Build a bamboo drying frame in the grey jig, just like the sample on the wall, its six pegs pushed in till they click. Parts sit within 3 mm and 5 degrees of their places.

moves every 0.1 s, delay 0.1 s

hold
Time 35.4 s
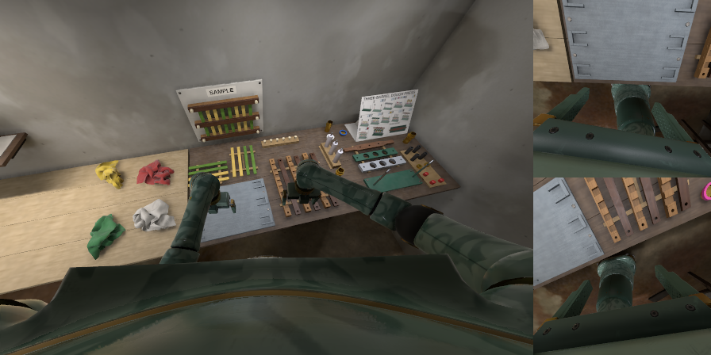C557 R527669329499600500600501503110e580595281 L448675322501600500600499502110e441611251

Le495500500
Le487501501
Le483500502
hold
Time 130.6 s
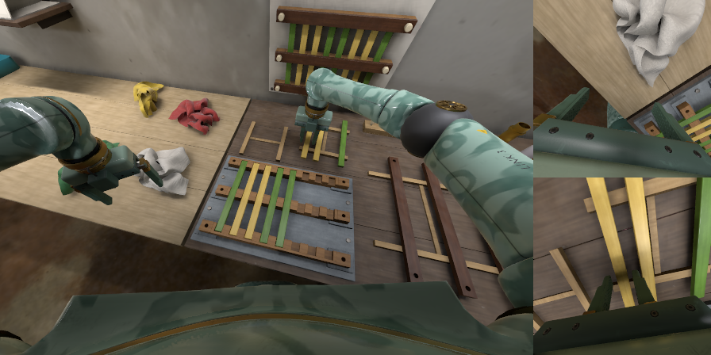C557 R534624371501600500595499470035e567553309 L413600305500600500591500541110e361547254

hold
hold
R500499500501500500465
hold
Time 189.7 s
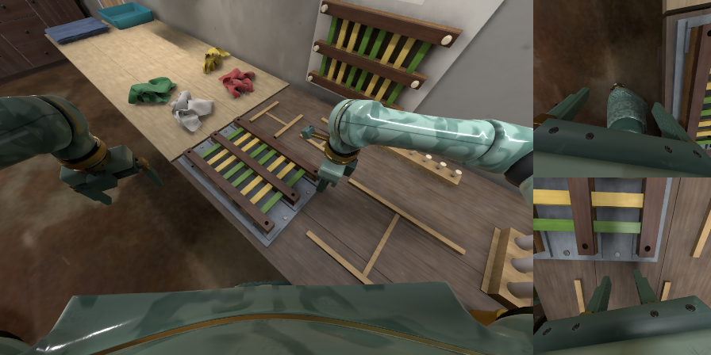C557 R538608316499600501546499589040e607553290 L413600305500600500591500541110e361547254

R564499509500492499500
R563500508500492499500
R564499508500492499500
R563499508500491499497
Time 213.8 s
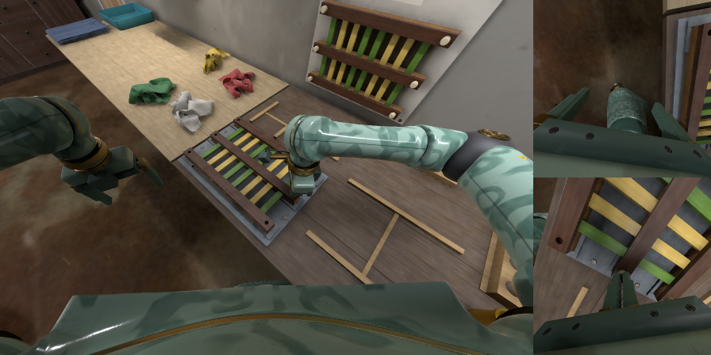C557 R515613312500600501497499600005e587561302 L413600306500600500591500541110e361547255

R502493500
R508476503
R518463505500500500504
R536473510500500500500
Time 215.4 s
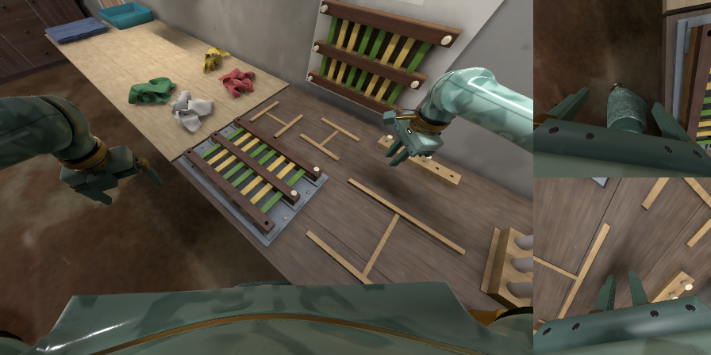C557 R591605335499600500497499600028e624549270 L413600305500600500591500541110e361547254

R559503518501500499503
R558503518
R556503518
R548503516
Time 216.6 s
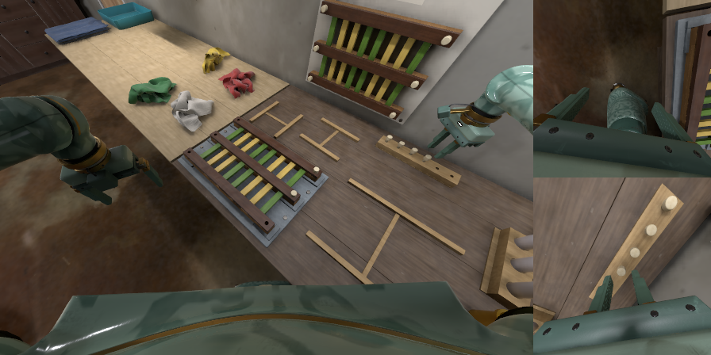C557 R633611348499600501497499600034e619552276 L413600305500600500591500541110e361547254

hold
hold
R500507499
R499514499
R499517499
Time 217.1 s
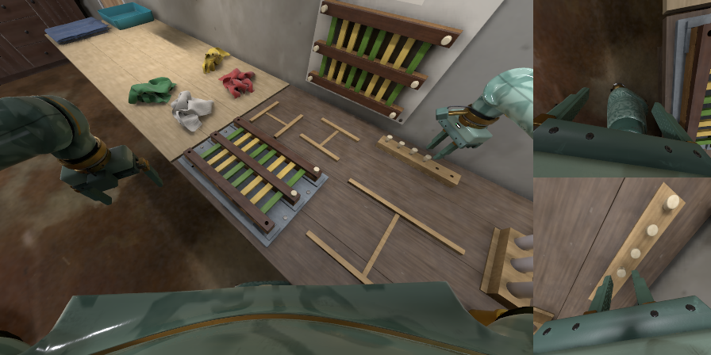C557 R632614348499600501497499600034e619552276 L413600305500600500591500541110e361547254

R500516499
R500511499
R500506499
hold
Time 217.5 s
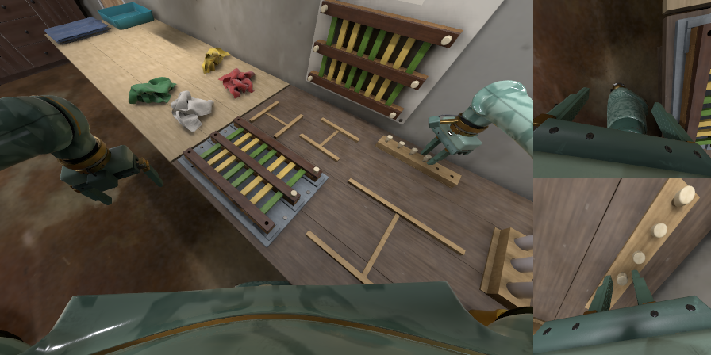C557 R632619348499600501497499600034e618555277 L413600305500600500591500541110e361547254

hold
R500499500501500499466
hold
R500500500500500500500
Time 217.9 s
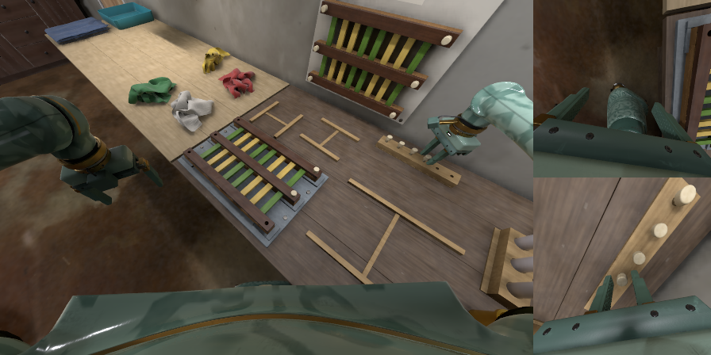C557 R632620348500600501497498600018e618555276 L413600305500600500591500541110e361547254

hold
hold
hold
R499492500
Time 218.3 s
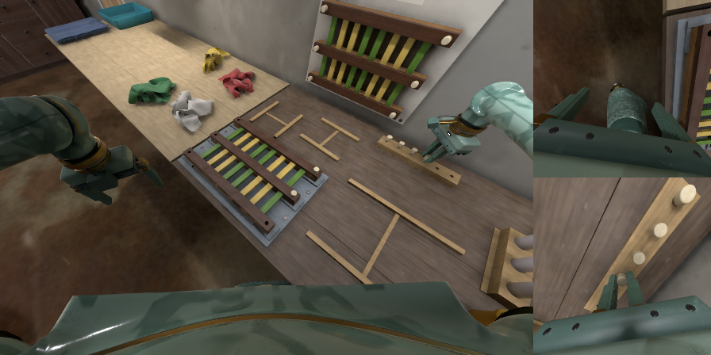C557 R632620348499600501497499600016e618555277 L413600305500600500591500541110e361547254

R499481499
R495466497
R488456494
R472457488
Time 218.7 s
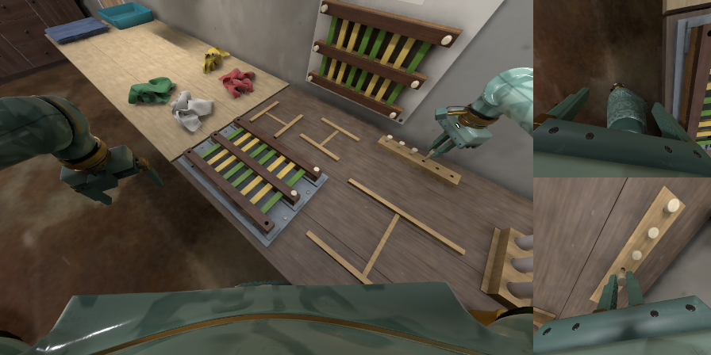C557 R630609347500600502497498600016e620552275 L413600305500600500591500541110e361547254

R457466481
R448478477
R443487475
R442494475
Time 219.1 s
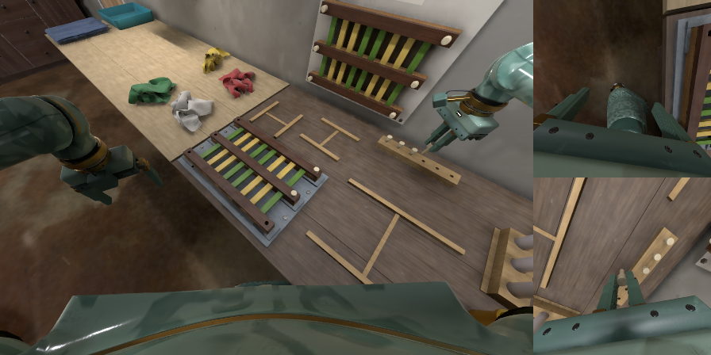C557 R612596339500600502497498600016e626546268 L413600305500600500591500541110e361547254

R441499475
R441502475
R441503475
R441503475e493500514
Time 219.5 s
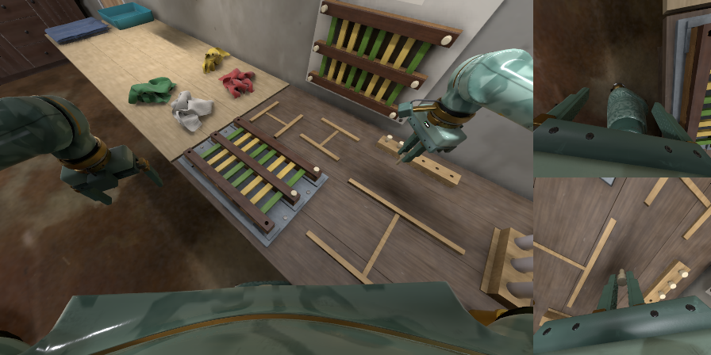C557 R587596329500600501497499600016e626546266 L413600305500600500591500541110e361547254

R440504474e490501519
R440503475e486506523
R440503475
R440504475
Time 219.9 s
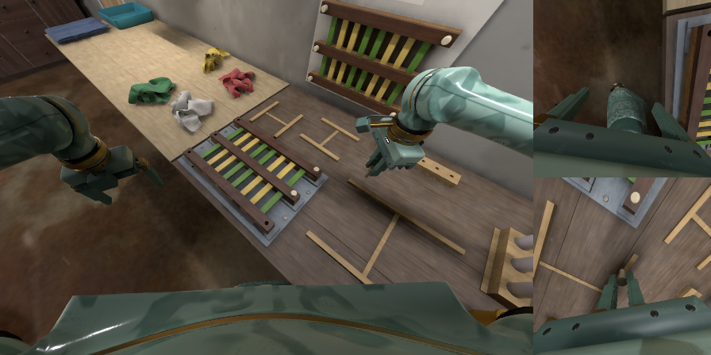C557 R565597319500600501497499600016e622547274 L413600305500600500591500541110e361547254

R441504475
R441503475
R441503475
R441503474
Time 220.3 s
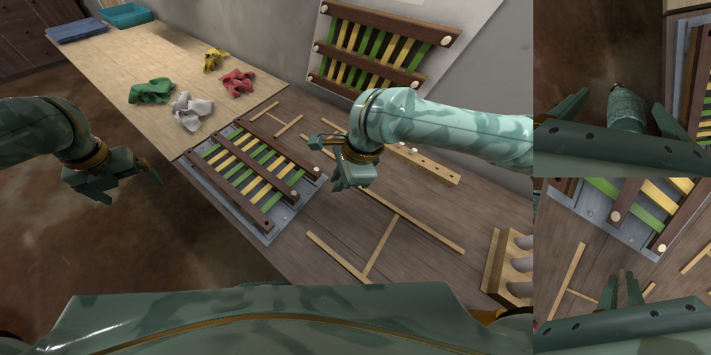C557 R537599307500600501497499600016e609550289 L413600305500600500591500541110e361547254

R441503475
R441503475e442503531
R443503475e440505525
R450503478e446504517
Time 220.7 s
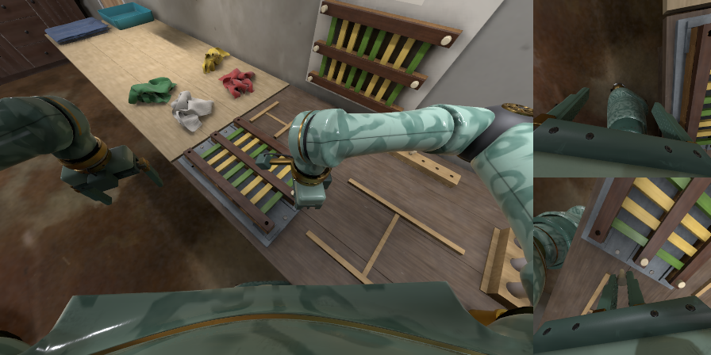C557 R512601297501600501497499600016e587550304 L413600305500600500591500541110e361547254

R459504482
R471507488
R482511493
R492509497
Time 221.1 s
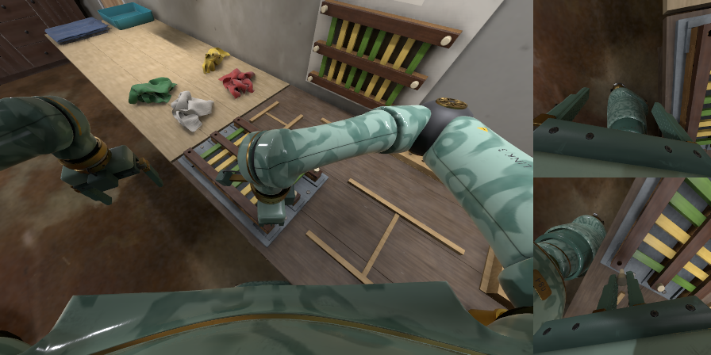C557 R497603291501600501497499600016e567552310 L413600305500600500591500541110e361547254

R498505498
hold
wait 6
R501500500
hold
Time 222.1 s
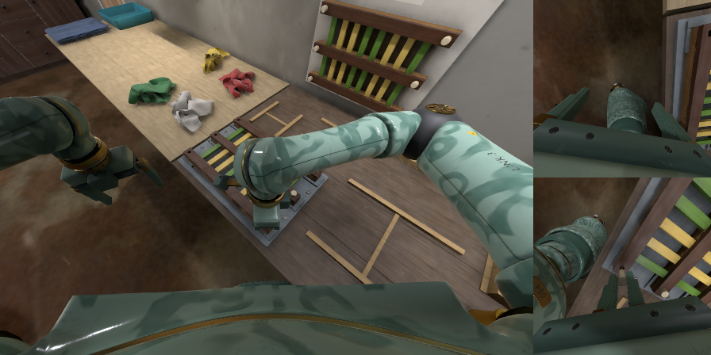C557 R495605290500600501497499600016e565554309 L413600305500600500591500541110e361547254

hold
hold
R501503499
R501507499500500499500
R501508500
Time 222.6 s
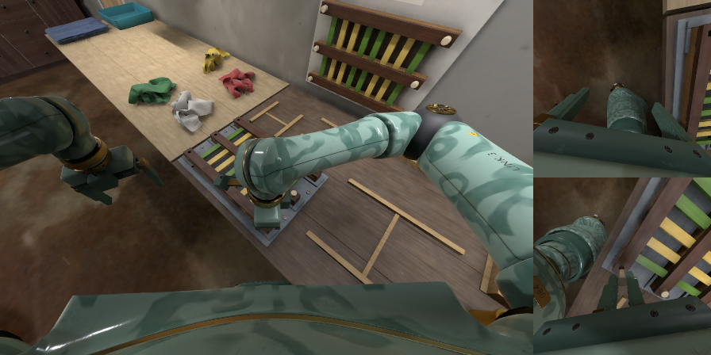C557 R495606290500600501497499600016e565555309 L413600305500600500591500541110e361547254

R500507500
R500507500
R500506499
R500503499
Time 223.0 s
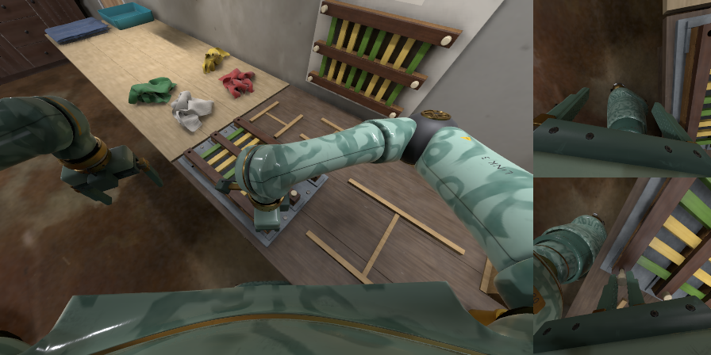C557 R495610290501600501497499600016e565557309 L413600305500600500591500541110e361547254

hold
hold
R500502500
R500505500
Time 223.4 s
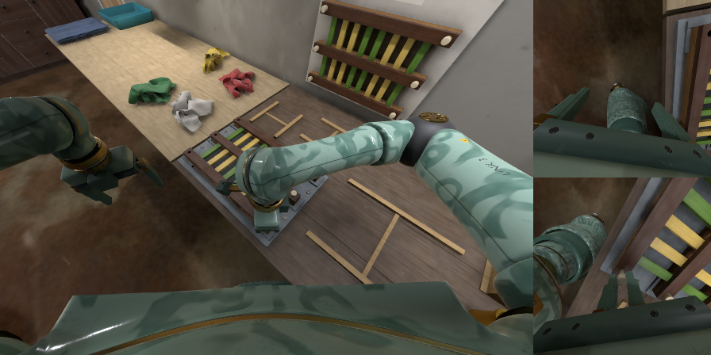C557 R495610290501600501497499600016e565558308 L413600305500600500591500541110e361547254

R500507499e501510497
R501507499
R501506500
R501503500500500499511
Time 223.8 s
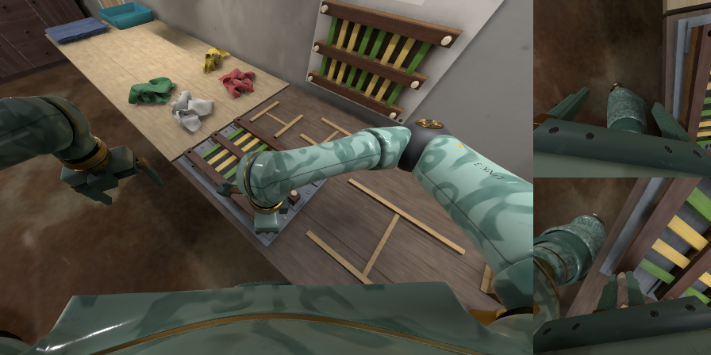C557 R495613290500600501497499600016e565560307 L413600305500600500591500541110e361547254

hold
hold
hold
R501498499
R500490499500500501500
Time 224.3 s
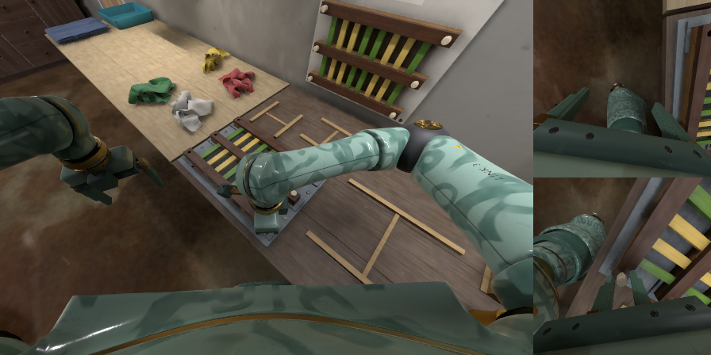C557 R495613290501600501497499600027e565561307 L413600305500600500591500541110e361547254

R500482500500500502500
R500486500
hold
hold
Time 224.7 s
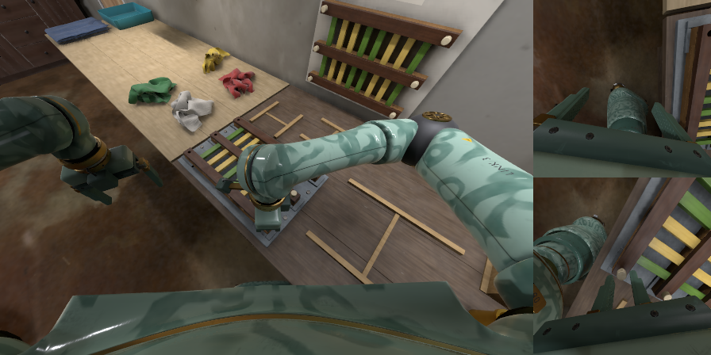C557 R495608290500600501497499600027e566557309 L413600305500600500591500541110e361547254

R500500499500500500480
hold
hold
R500499500
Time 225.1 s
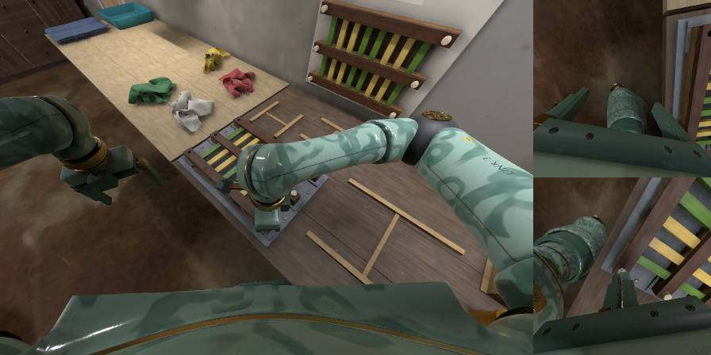C557 R495608290500600501497499600005e566557309 L413600305500600500591500541110e361547254

R500500500
R500503500
R500507500
R500509500
R501509500
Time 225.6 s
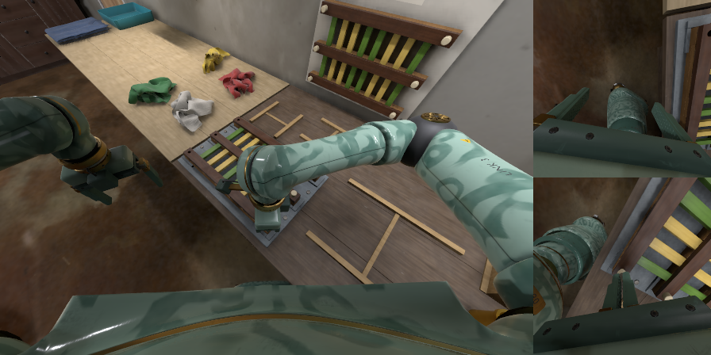C557 R495610290500600501497499600005e566558308 L413600305500600500591500541110e361547254

R501512500
R501515500
R500514500
R500513500
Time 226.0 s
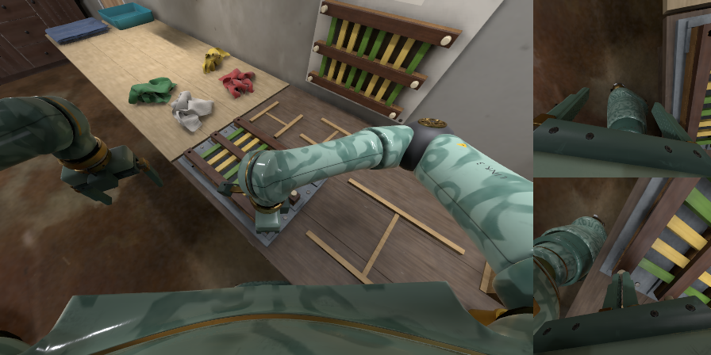C557 R495612290500600501497499600005e566560308 L413600305500600500591500541110e361547254

R501512500
hold
hold
hold
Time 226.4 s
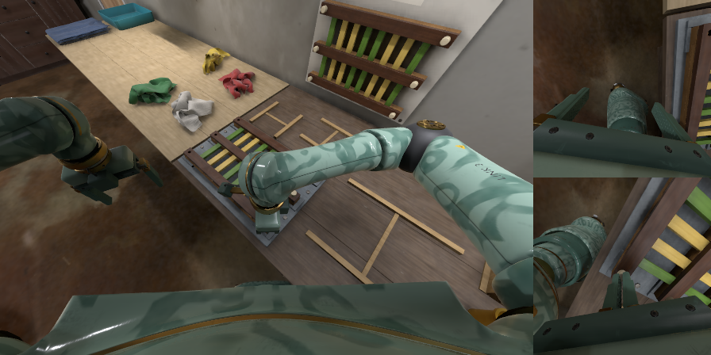C557 R495613290499600501497499600005e566561308 L413600306500600500591500541110e361547254

R501504500e500506498
R502493501e501498501
R510476505
R521463510500500500504
R538473518500500500500
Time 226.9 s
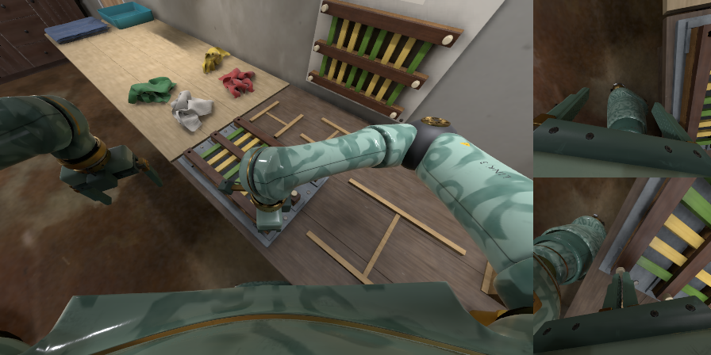C557 R497608290500600501497499600005e568557308 L413600305500600500591500541110e361547254

R551491526500500500503e558496483
R559500530e563505474
R560503529500500499503
R559503529
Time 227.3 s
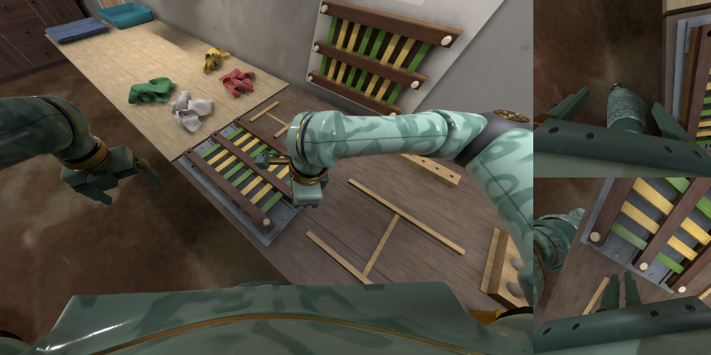C557 R516602301499600500497500600011e590553302 L413600305500600500591500541110e361547254

R559503529500500499503
R560503529
R560503530
R559502530
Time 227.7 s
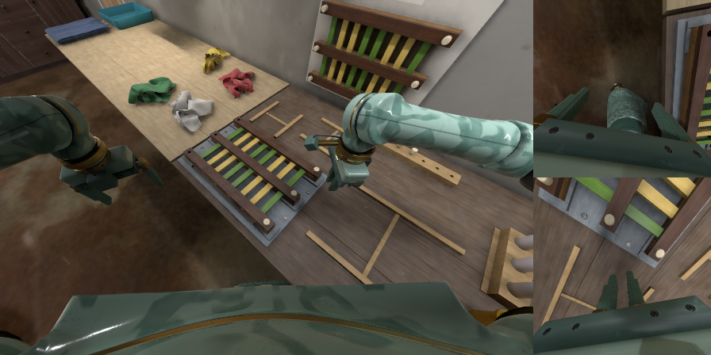C557 R542603313499600500497500600017e610552287 L413600305500600500591500541110e361547254

R558503529501500499505
R559503529
R558503529500500499503
R558502529
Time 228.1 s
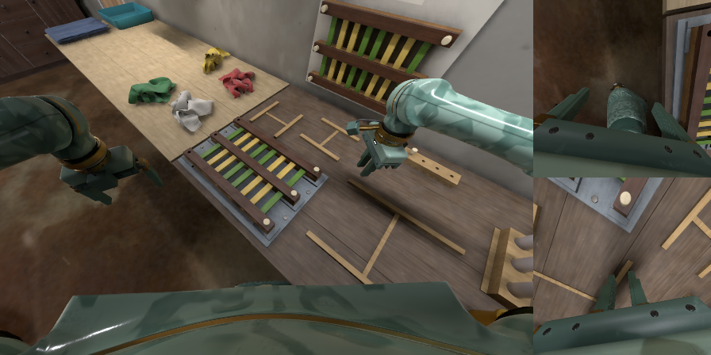C557 R564604325499600500497500600022e620550276 L413600305500600500591500541110e361547254

R558502529501500500503
R559502529
R558503530501500499503
R557503530
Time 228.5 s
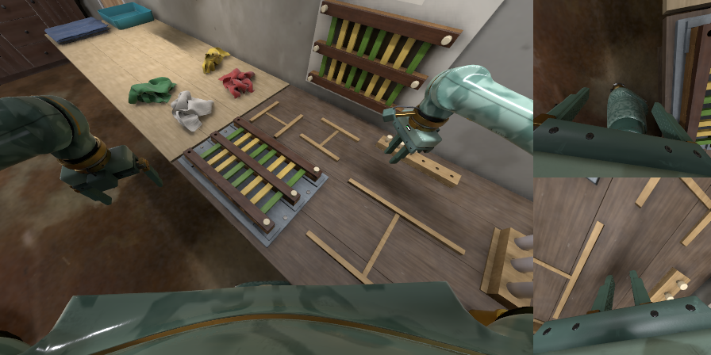C557 R592606339499600500497500600028e622550272 L413600305500600500591500541110e361547254

R555503529
R549502525
R542503521
R528507515
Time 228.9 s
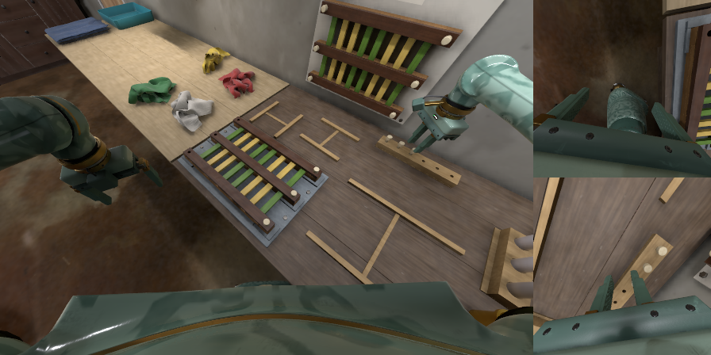C557 R616607351499600500497499600031e618551278 L413600305500600500591500541110e361547254

R516511509500501499503
R506510504
R501506502501500500500
hold
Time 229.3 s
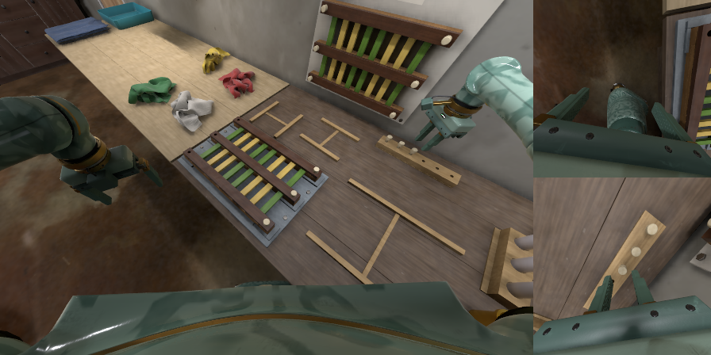C557 R625611355499600500498500600034e614552283 L413600305500600500591500541110e361547254

hold
hold
hold
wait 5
R499506500
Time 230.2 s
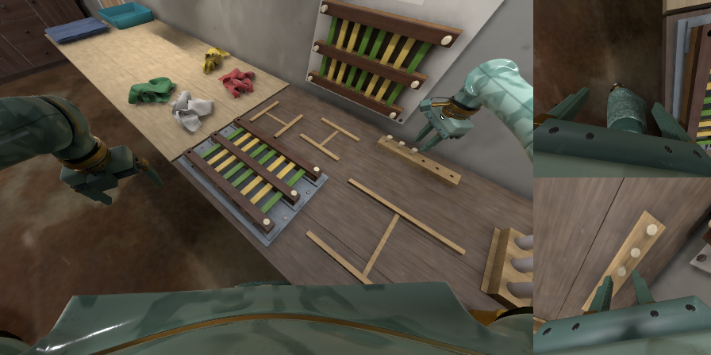C557 R625611356499600501497499600034e614553283 L413600305500600500591500541110e361547254

R499514500
R499517499
R500515499
R500510499
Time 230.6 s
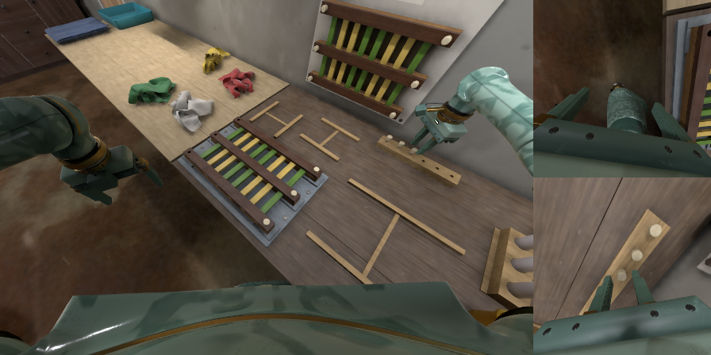C557 R624616356499600501497499600034e613555284 L413600305500600500591500541110e361547254

R500505500
R500502500
hold
hold
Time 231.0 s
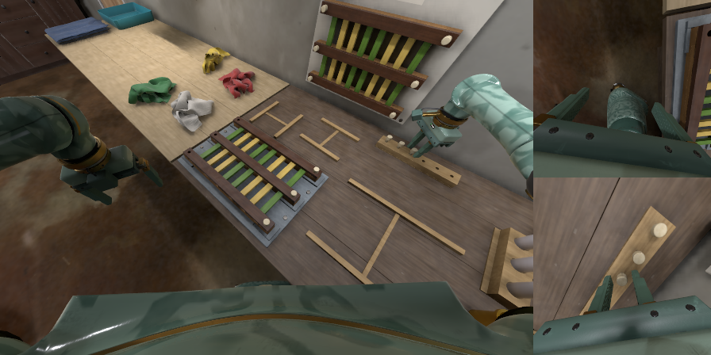C557 R624620356499600501497499600034e612556284 L413600305500600500591500541110e361547254

R500499500499500500466
hold
hold
hold
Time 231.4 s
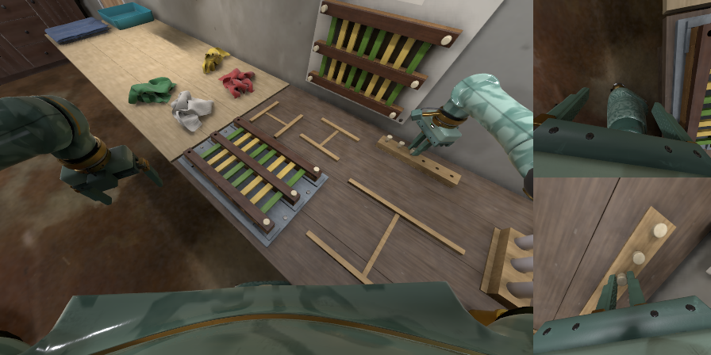C557 R624620356499600500497500600017e611556285 L413600305500600500591500541110e361547254

hold
hold
R500492499
R499483499
R497468497501502500500
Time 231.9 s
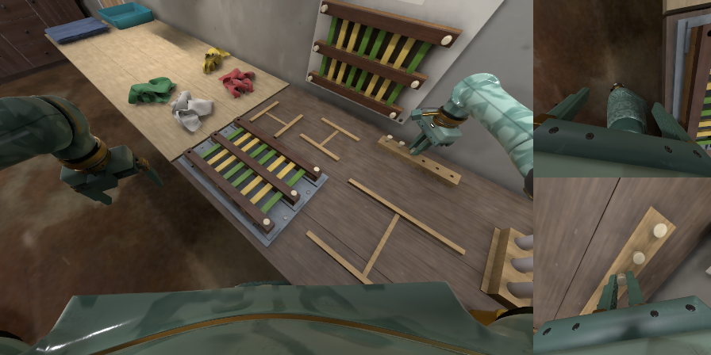C557 R624618356499600500497500600016e612555284 L413600305500600500591500541110e361547254

R493458494500505500500
R480458484500512500500
R467468475500520500500
R455481475500525500500
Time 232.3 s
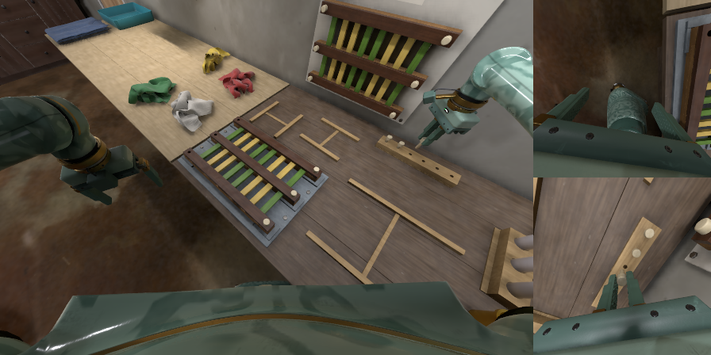C557 R620603353500600501506499600016e618550279 L413600305500600500591500541110e361547254

R448492485499525501500
R448498505499520502500
R452500523499514501500
R462500530500508501500
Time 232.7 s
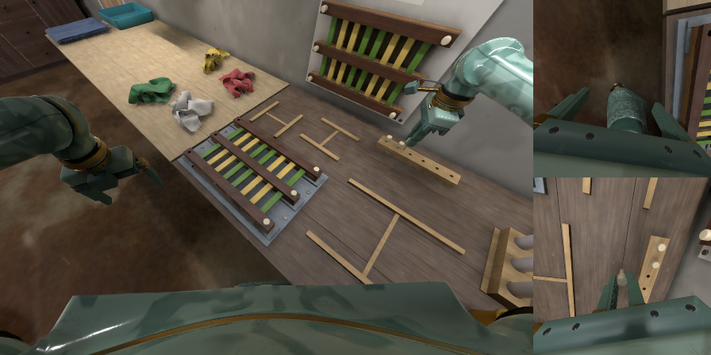C557 R602598346501600502537498593016e620548277 L413600305500600500591500541110e361547254

R472501528500505500500
R483506519
R492510511
R497509505
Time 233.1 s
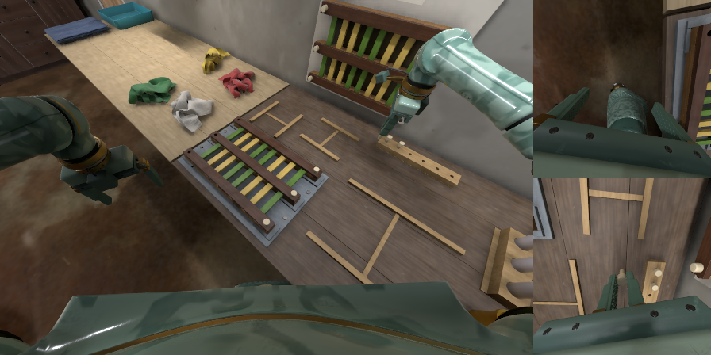C557 R587599359500600500547500588016e609549289 L413600305500600500591500541110e361547254

R499505501
hold
hold
hold
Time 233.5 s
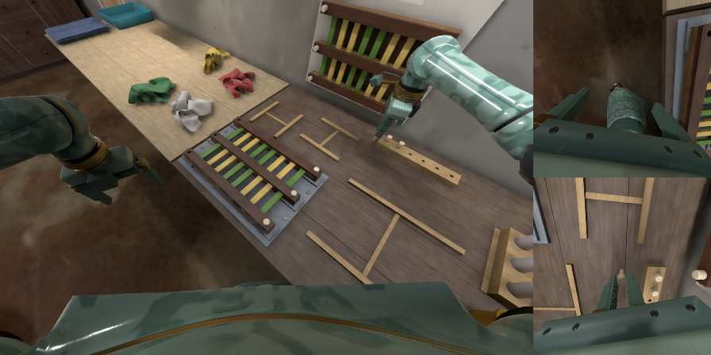C557 R586602360500600501547499588016e608551290 L413600305500600500591500541110e361547254

B501501501
B504506501
B509513501
B513519501
R498499501500500500500 B517525501
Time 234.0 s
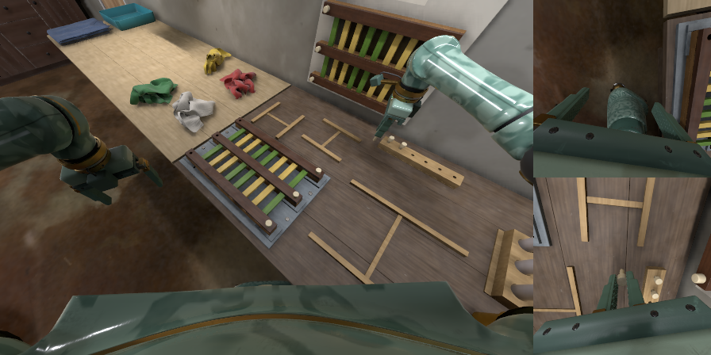C557 R586602360500600501547499588016e607551291 L413599305500600500591500541110e360547254

B520530501
R500499500 B523534502
B524536502
B525537502
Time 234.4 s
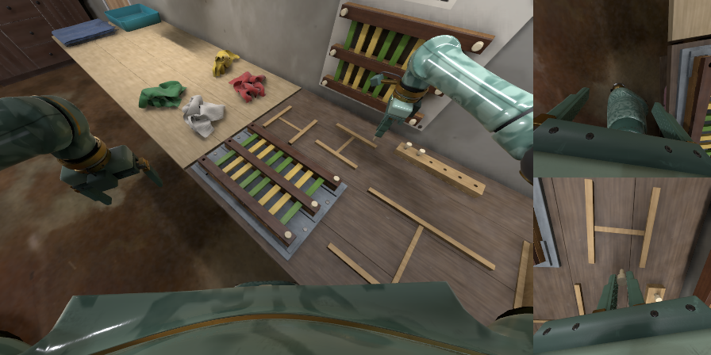C557 R586602360500600501547499588016e608551290 L413600305500600500591500541110e361547254

B524536502
B523534502
B521531501
B518526501
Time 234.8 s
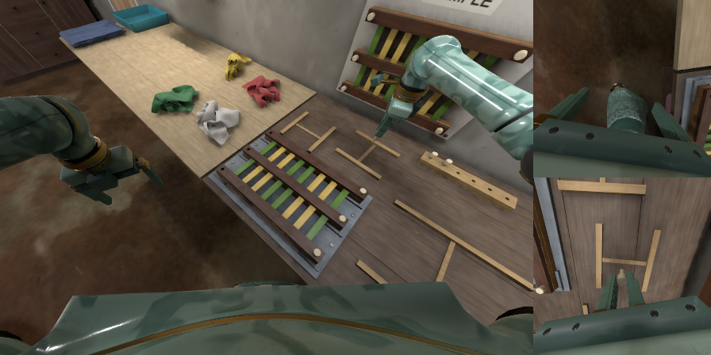C557 R586602360500600501547499588016e608551290 L413600305500600500591500541110e361547254

B514521501
B510515501
B505508501
hold
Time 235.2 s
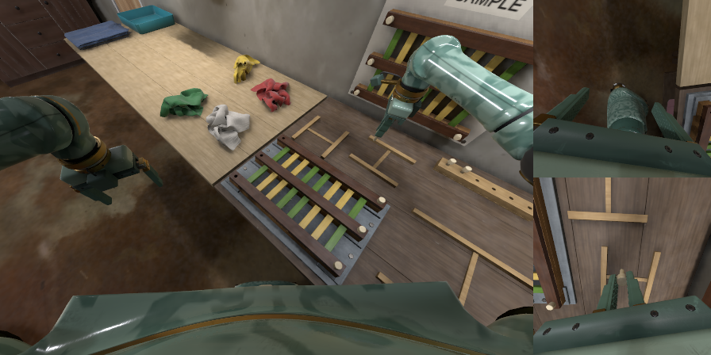C557 R586602360500600501547499588016e608551290 L413600305500600500591500541110e361547254

hold
hold
hold
hold
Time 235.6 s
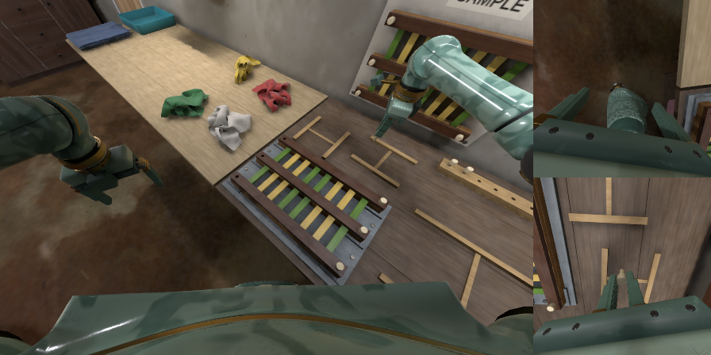C557 R586602360500600501547499588016e608551290 L413600305500600500591500541110e361547254

hold
hold
R491499501500504500500
R479499502500508500500
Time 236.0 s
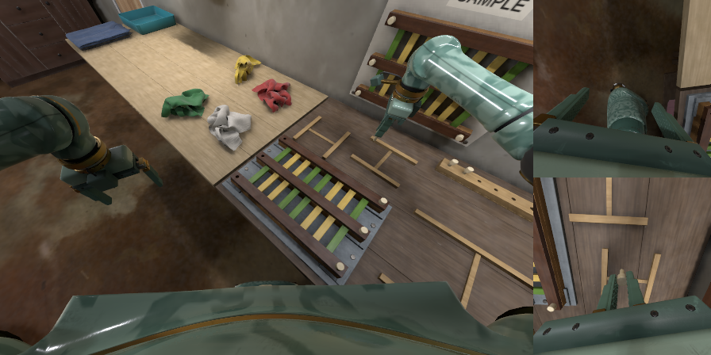C557 R586602360500600501547499588016e608551290 L413600305500600500591500541110e361547254

R462499504500515500500
R448499506500521500500
R438499507500525500500
R434499507500527500500
